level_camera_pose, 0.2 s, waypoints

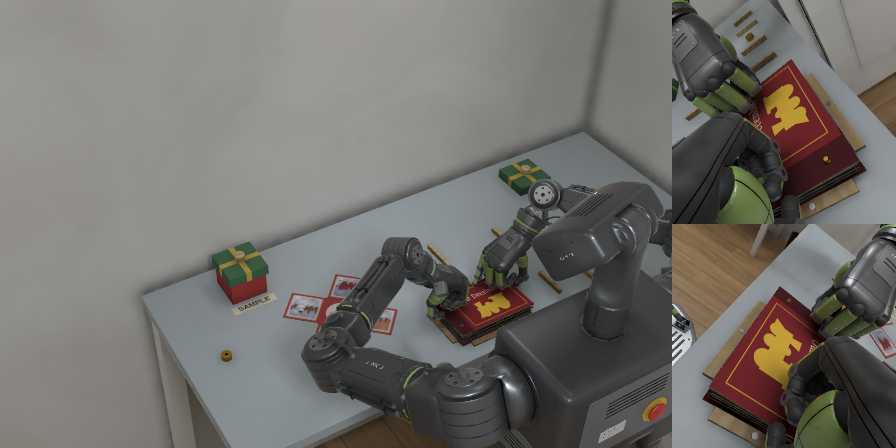R 351 1427 1478, 4 100 -9, -86 -1 -51, 2, tips 17 20 108, 19 31 83, 6 43 75, -10 40 66, -27 95 107. L 229 1427 1410, 5 100 -6, -86 2 -51, 0, tips 17 -23 107, 19 -31 83, 6 -43 74, -10 -40 66, -22 -40 59. Base. Camera 2250, 0 64 77, 100 0 0
R588857620504600491414499449002t500500500i500500500m500500500r500500500l500500500 L557857603505600494414502449000t500500500i500500500m500500500r500500500l500500500 B500500500

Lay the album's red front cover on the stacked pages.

R587856620503600491414498449000t499502499i500501501m500500499l499503498 L558856603505600494414502449000t500499499m500500499l500500499
